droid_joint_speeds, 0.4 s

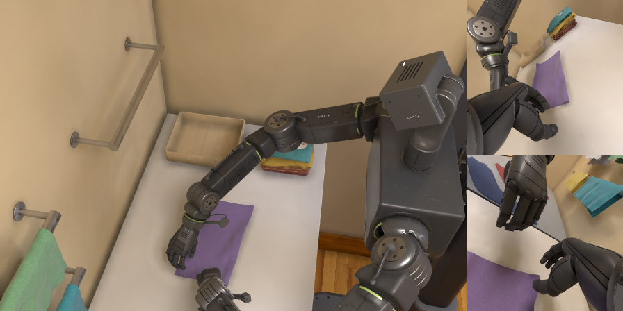R joints 67 8 -90 60 86 -37 -22, 572 90 872, 2 5 -100, 38 92 6, 29, tips 12 18 104, 18 60 105, 3 60 105, -11 61 102, -23 63 91. L joints 57 57 -83 102 90 -39 -36, 471 167 879, 1 -4 -100, -35 94 -4, 30, tips 12 -18 104, 17 -60 105, 4 -61 105, -10 -62 102, -23 -63 92. Torso joints 785. Base. Camera 302 765 2121, 13 -65 -75, -98 -20 0

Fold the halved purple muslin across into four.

[-0.07, -0.16, 0.14, -0.38, 0.29, -0.23, -0.68, 0.63, 0.000, 0.000, 0.000, 0.000, 0.000, 0.000, 0.000, 0.000, 0.000, 0.000, 0.000, 0.000, 0.000, 0.000, 0.000, 0.02, -0.36, -0.01, -0.25, 0.03, -0.15, -0.20, 0.63, 0.000, 0.000, 0.000, 0.000, 0.000, 0.000, 0.000, 0.000, 0.000, 0.000, 0.000, 0.000, 0.000, 0.000, 0.000, 0.000, 0.000, 0.000, 0.000]
